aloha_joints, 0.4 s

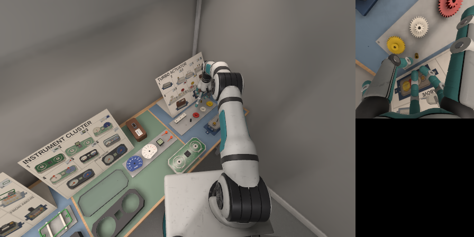R joints 6 73 50 0 57 -45, 768 -73 922, 0 0 -100, 78 63 0, 23, tips 0 -19 147, 113 -37 129, 11 16 147, -11 15 147, -113 -37 129. Torso joints 829. Camera 16 180 1763, 56 -5 -83, -9 -100 0
[0.104, 1.270, 0.875, 0.004, 0.997, -0.783, 0.14, 0.000, -0.019, 0.147, 0.113, -0.037, 0.129, 0.011, 0.016, 0.147, -0.011, 0.015, 0.147, -0.113, -0.037, 0.129, 0.829]

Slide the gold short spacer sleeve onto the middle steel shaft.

[0.103, 1.283, 0.876, 0.005, 0.981, -0.783, 0.14, 0.000, -0.019, 0.147, 0.113, -0.037, 0.129, 0.012, 0.015, 0.147, -0.011, 0.015, 0.147, -0.113, -0.037, 0.129, 0.829]
